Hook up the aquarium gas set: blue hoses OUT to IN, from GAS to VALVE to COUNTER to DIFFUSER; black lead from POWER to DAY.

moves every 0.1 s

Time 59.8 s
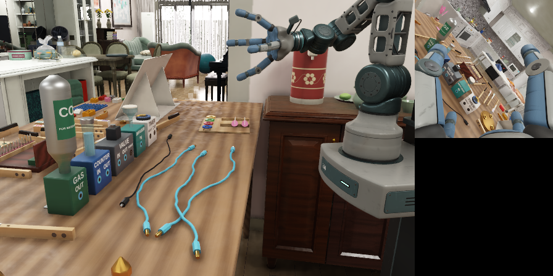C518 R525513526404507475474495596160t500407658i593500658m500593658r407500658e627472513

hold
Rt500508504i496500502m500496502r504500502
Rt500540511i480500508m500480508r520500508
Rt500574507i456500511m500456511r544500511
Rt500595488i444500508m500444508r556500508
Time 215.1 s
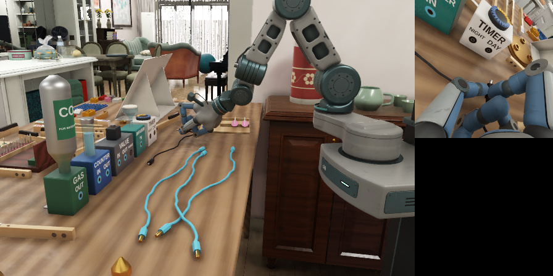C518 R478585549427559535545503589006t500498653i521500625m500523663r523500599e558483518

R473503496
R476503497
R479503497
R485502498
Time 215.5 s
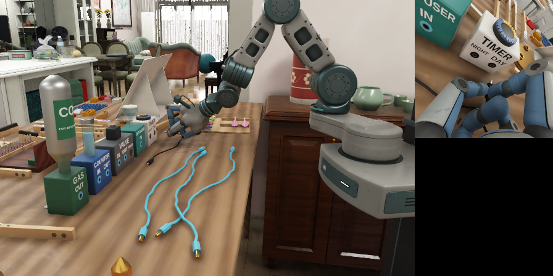C518 R469587548427559535545503589006t500498653i521500625m500523663r523500599e551486516

R491500498
R495500499
hold
R500500500
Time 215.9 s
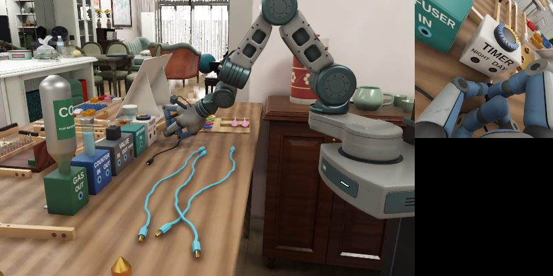C518 R467587547427559535545503589006t500498653i521500625m500523663r523500599e549487516

hold
hold
R499500500
R497500501
R495501501
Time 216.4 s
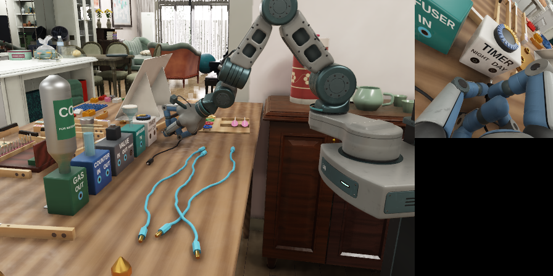C518 R466587547427559535545503589006t500498653i521500625m500523663r523500599e549487516

R493501501
R491500502
R491500502500501501500
R494500501
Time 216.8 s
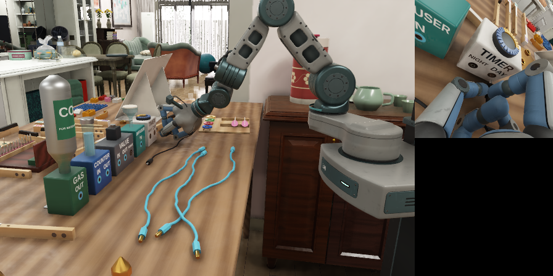C518 R463587548427559535545503589006t500498653i521500625m500523663r523500599e547488516

R496500500
hold
hold
R500500500
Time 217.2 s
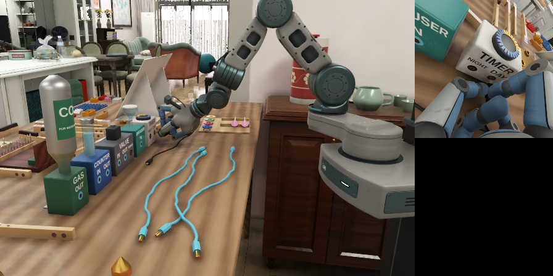C518 R462587548427558535546503589006t500498653i521500625m500523663r523500599e546489516

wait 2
R499500501
R498500501
R496501501
R495501501
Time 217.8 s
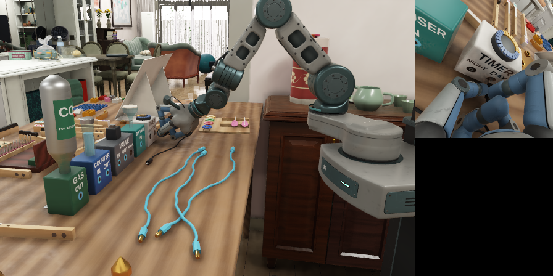C518 R461588549427558535546503589006t500498653i521500625m500523663r523500599e545489516

R494500501
R495500501
R495500501
R496500501
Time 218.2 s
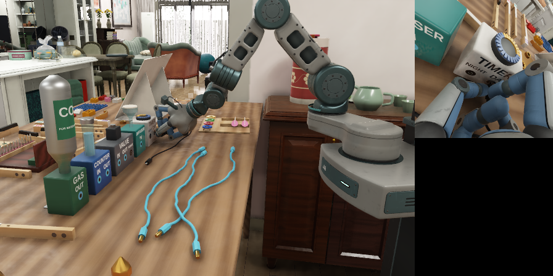C518 R459588549427558535546503589005t500499652i521500625m500524663r523500599e544490517

hold
hold
R497500501
hold
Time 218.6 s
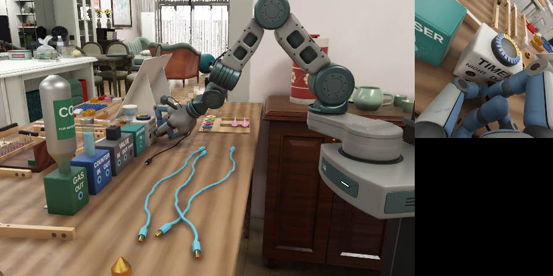C518 R459588549427558535546503589005t500500652i521500625m500524663r523500599e544490517

R496500501
R496499502
hold
hold
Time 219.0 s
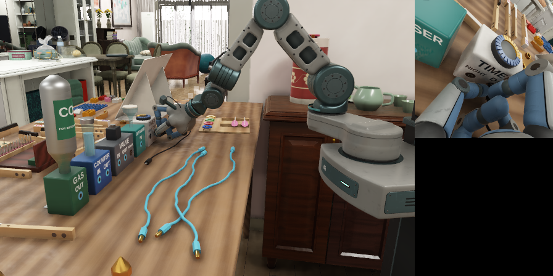C518 R458588549427559535546503589005t500500651i521500625m500524663r523500599e544490517

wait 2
R497500502
R496500502
R495500502
R495499502
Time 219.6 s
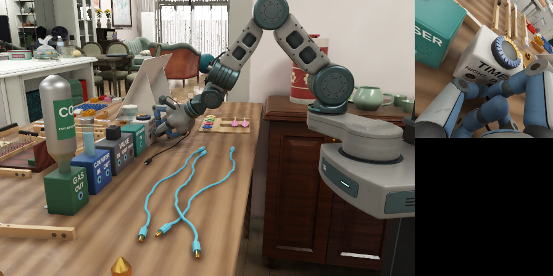C518 R458588549427559535546503589005t500500651i521500625m500524663r523500599e544490517

hold
hold
R498499502500500500500
R498500501
R499500501
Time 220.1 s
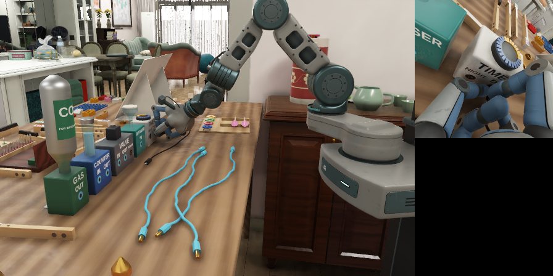C518 R457588549427559535546503589005t500500651i521500625m500524663r523500599e544490516

R499500500
hold
hold
Rt500482507m500504500
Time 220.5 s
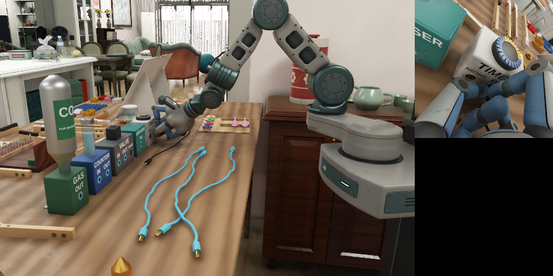C518 R457588549427559535546503589005t500500651i521500625m500524663r523500599e543490516

Rt500481508m500506500
Rt500479508m500506500
Rt500476509m500504499
Rt500474509m500500499
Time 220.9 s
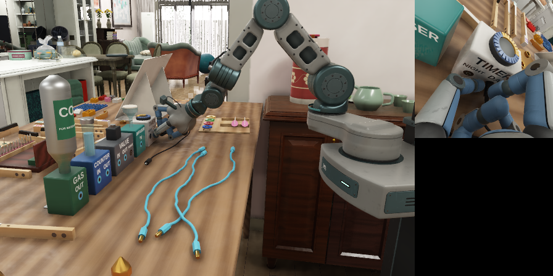C518 R459588550428559536546503589022t500488656i521500625m500529662r523500599e544490517

Rt500474509m500498500
R493500496m500498500
R491500495t500478507
Rt500480507
Rt500483507
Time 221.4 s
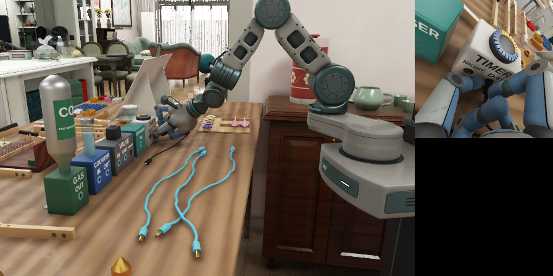C518 R460588550428559536546502589025t500484658i521500625m500527662r523500599e544490517

Rt500484506
Rt500485506
Rt500485506
R492500498
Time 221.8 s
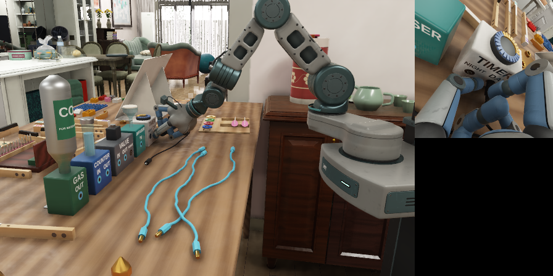C518 R459588549428559536546503589022t500487658i521500625m500527662r523500599e544490517

R493499499500497500500t500483506
R495499500499493498500t500482505
R497498501499488496500t500482504
R500497501499484495500
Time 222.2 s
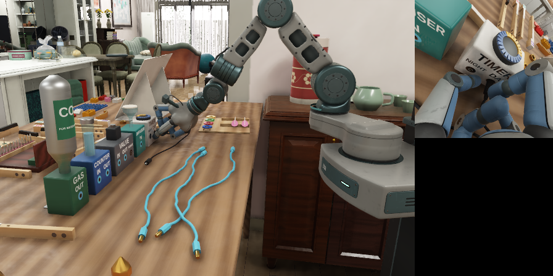C518 R460587550427563527536501593031t500478660i521500625m500527662r523500599e548489521

R503497501499483495500t500491502
R505498501499486496500t500503499
R506499500499490497500t500513496m500501499
R504499501499494498500t500513497m500505499
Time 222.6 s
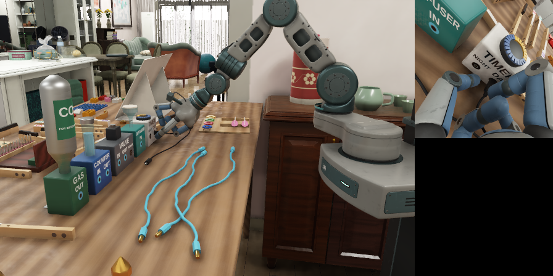C518 R462587549427567514519500598028t500480659i521500625m500528662r523500599e554488528

Rt500508498m500506499
Rm500506499
Rm500503499
R500500498t500501500m500500498
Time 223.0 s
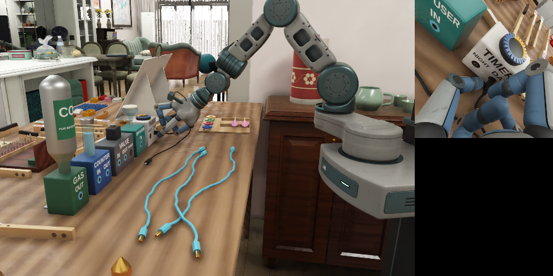C518 R462587550427568513518501598029t500486658i521500625m500534660r523500599e554488529

Rt500505500m500490497
Rm500494501
R500500500m500494501
Rm500494501
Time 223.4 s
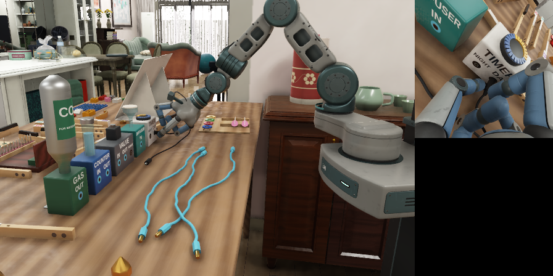C518 R462587550427568513518501598017t500490658i521500625m500526660r523500599e554488529

Rm500494500
Rm500493500
Rm500492499
Rm500492498
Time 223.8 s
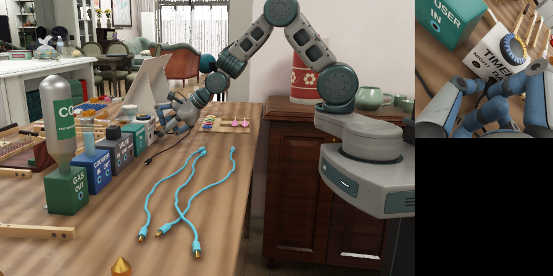C518 R462587550427568513518501598011t500490658i521500625m500520661r523500599e554488529

Rm500491498
Rt500502499m500490497
Rt500503498
Rt500504497
Rt500505497
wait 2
R499500500
R498499500
